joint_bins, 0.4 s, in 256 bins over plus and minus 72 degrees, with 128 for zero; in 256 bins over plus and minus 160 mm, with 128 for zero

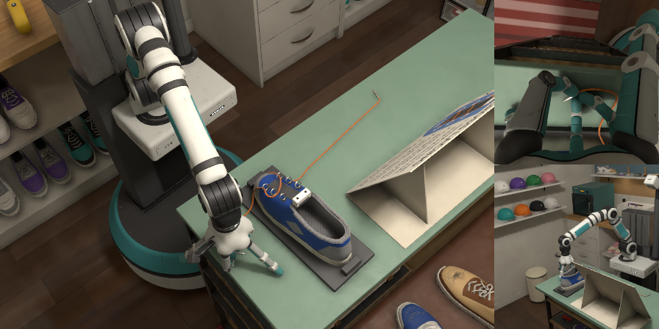R joints 16 22 91 0 67 -145, 594 -156 -1, -1 0 -100, -62 78 0, 6, tips 0 -10 132, 109 -35 133, 7 9 133, -7 9 133, -113 -36 129. Torso joints 454. Base. Camera 1087 -420 1114, -48 33 -81, 66 75 -8

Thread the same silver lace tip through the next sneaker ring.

128 128 128 128 128 128 0 128 130 126 127 128 129 127 126 127 129 127 127 130 128 129 128 128 128 128
